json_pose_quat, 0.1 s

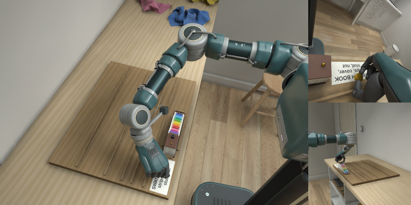R 444 125 41, 1 -1 -100, -75 66 -1, 7, tips 18 30 107, 18 62 108, 6 44 68, -10 40 60, -21 40 54. Base. Camera 442 506 815, 6 -65 -75, -98 -17 7
{"arm": {"position": [0.444, 0.125, 0.041], "rotation": [0.001, -0.410, 0.912, -0.004], "gripper": 0.007, "thumb": [0.018, 0.030, 0.107], "index": [0.018, 0.062, 0.108], "middle": [0.006, 0.044, 0.068], "ring": [-0.010, 0.040, 0.060], "little": [-0.021, 0.040, 0.054]}, "base": [0.000, 0.000, 0.000]}

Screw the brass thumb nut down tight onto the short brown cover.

{"arm": {"position": [0.443, 0.123, 0.055], "rotation": [-0.002, -0.514, 0.858, -0.006], "gripper": 0.000, "thumb": [0.019, 0.038, 0.103], "index": [0.020, 0.052, 0.103], "middle": [0.006, 0.044, 0.064], "ring": [-0.010, 0.041, 0.057], "little": [-0.021, 0.041, 0.052]}}
